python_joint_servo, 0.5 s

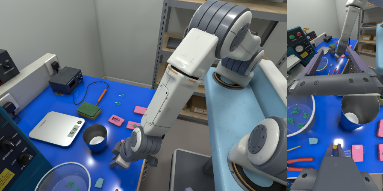R joints -54 56 97 118 -25 -63, 655 169 781, 44 -5 -90, -11 -99 0, 15. L joints 77 25 126 47 96 14, 494 327 1081, 57 -79 -23, -82 -55 -13, 80. Torso joints 693. Camera 533 380 1344, 12 -72 -69, -97 -23 7
right.servo_j([-0.936, 0.986, 1.699, 2.052, -0.441, -1.095])
right.gripper.move(0.015)
left.servo_j([1.348, 0.439, 2.203, 0.824, 1.679, 0.236])
left.gripper.move(0.080)
torso.move(0.693)

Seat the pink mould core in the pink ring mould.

right.servo_j([-0.935, 0.899, 1.729, 2.150, -0.468, -1.209])
right.gripper.move(0.012)
